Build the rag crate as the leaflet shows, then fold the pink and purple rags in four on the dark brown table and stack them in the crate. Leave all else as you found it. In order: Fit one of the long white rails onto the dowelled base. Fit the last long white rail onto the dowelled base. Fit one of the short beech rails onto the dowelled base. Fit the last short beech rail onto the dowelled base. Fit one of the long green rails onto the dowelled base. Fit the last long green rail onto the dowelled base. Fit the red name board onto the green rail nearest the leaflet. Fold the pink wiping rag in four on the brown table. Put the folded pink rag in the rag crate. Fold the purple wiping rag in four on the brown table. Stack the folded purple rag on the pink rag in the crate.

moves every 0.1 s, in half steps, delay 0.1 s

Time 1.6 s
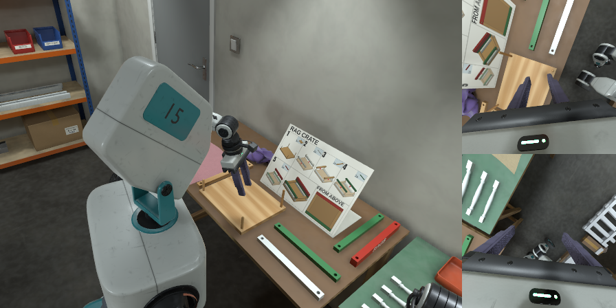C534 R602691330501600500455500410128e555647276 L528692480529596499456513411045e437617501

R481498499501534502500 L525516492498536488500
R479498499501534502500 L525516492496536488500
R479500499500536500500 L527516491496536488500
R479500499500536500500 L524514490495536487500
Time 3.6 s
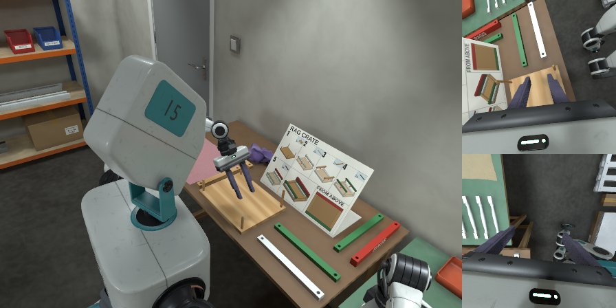C534 R595691345500600500414500449128e562647282 L529701484541586470417521448045e428628503

R501500502 L498500501 B500500573
L498500501 B500500574
B500500573
B500500570
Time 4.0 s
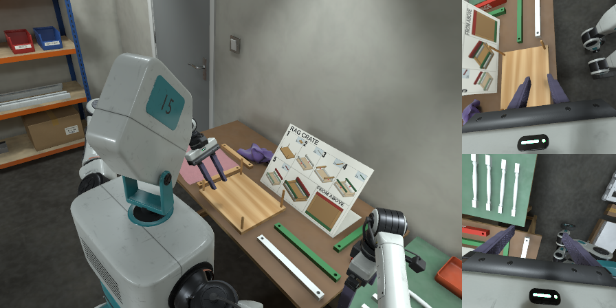C534 R597691380500600500429500430128e579647307 L500701499547586481432521429045e400628494

B500500565
B500500556
B500500546
L502500499 B500500534
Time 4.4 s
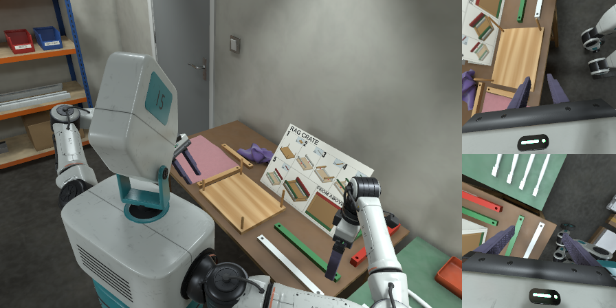C534 R594691404500600500442500419128e589647333 L478701504550586489445521419045e377628481

R501500497 B500500521
L503500501 B501500509
R501500497 L504500500 B509500511
B524500524
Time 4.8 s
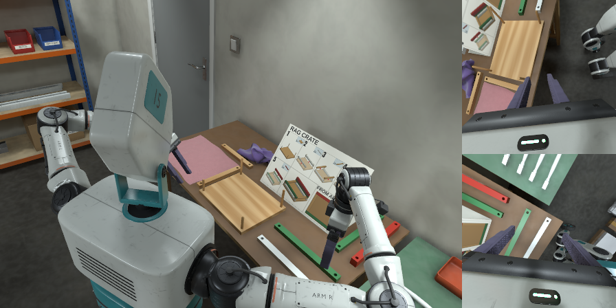C534 R591691414500600500448500415128e592647342 L468701506550586493451521415045e370628475

R501502506 L499502503 B539501541
B550503553
B556503559
L498500501 B556503560
